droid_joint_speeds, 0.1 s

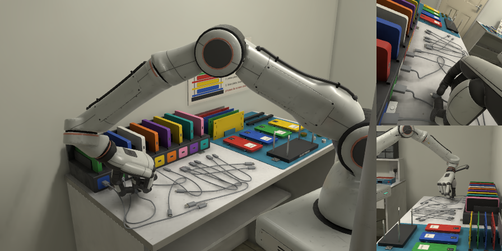R joints -43 53 74 -60 102 127, 574 302 12, 15 -7 -99, -20 -98 4, 0, tips 24 51 154, 26 78 157, 9 64 89, -14 61 80, -31 59 73. Torso joints 518. Base. Camera -317 684 572, 79 -51 -34, -55 -84 -2

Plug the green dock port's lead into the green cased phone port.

[-0.06, 0.25, -0.42, -0.13, 0.35, -0.02, 1.00, 0.000, 0.000, 0.000, 0.000, 0.000, 0.000, 0.000, 0.000, 0.000, 0.000, 0.000, 0.000, 0.000, 0.000, 0.000, -0.001, 0.000, 0.000, 0.00]
